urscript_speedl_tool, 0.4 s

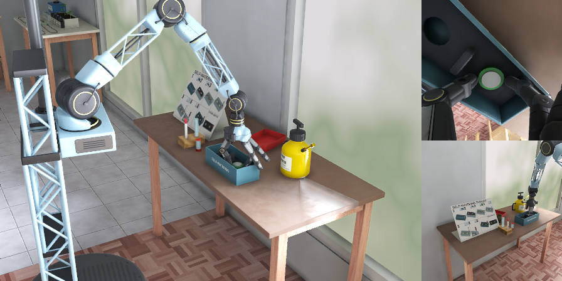R 118 1010 2018, 3 100 -4, 94 -4 -34, 51, tips 0 -39 176, 30 126 156, 0 35 178, -30 109 169. Base. Camera 1855, 0 41 91, 100 0 0

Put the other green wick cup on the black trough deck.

speedl(in_tool([0.004, 0.005, -0.100, 0.00, 0.00, -0.02]), a=5)
rq_move(127)
set_thumb([0.000, -0.021, 0.000])
set_index([0.000, -0.003, 0.003])
set_middle([0.000, 0.024, 0.000])
set_ring([0.000, 0.031, -0.024])
set_base([0.000, 0.000, 0.000])
